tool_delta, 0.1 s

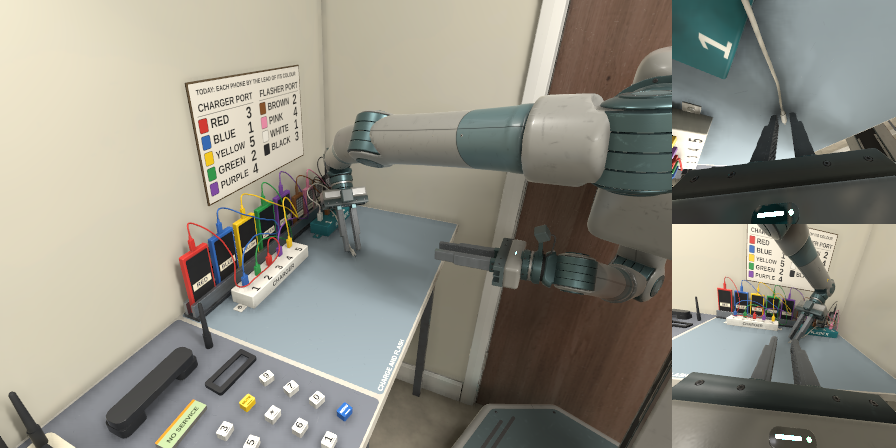R 238 456 735, -86 10 50, 50 -1 87, 26. L 38 549 913, 15 82 -55, 96 0 27, 22. Base. Camera 569, -1 46 89, 100 1 0

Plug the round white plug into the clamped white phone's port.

R500500500 L502500502500500500500 B500500500
